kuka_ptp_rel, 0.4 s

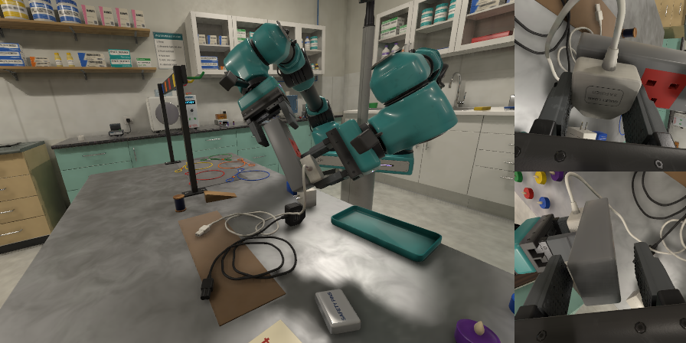R joints -13 64 35 12 60 -3, 880 -40 233, 31 56 -77, 25 -83 -50, 63. L joints -5 72 28 40 64 -20, 890 47 160, 25 -83 -50, -30 -56 77, 49. Camera 1314 182 292, -81 -52 -29, -52 85 -6

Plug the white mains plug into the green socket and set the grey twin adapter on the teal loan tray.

R: PTP_REL {A1 1.43, A2 -5.90, A3 4.71, A4 0.44, A5 1.43, A6 -1.28}
R: GRIP(74.6)
L: PTP_REL {A1 -0.15, A2 -2.04, A3 3.62, A4 -6.98, A5 0.25, A6 0.93}
L: GRIP(39.8)
